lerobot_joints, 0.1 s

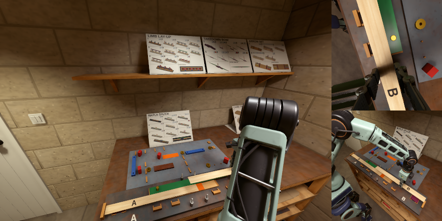R joints 46 33 -4 92 3 55 38, 374 -400 120, -1 1 -100, 100 0 -1, 37. Torso joints 418. Base. Camera 10 114 691, 90 -21 -39, -23 -97 0
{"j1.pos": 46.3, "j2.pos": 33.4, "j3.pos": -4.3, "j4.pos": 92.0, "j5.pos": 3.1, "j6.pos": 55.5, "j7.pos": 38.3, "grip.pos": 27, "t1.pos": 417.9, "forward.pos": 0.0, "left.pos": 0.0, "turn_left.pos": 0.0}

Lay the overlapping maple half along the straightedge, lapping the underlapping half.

{"j1.pos": 46.4, "j2.pos": 36.3, "j3.pos": -4.3, "j4.pos": 94.1, "j5.pos": 3.7, "j6.pos": 50.2, "j7.pos": 37.6, "grip.pos": 19, "t1.pos": 418.0, "forward.pos": -0.1, "left.pos": 0.0, "turn_left.pos": 0.0}
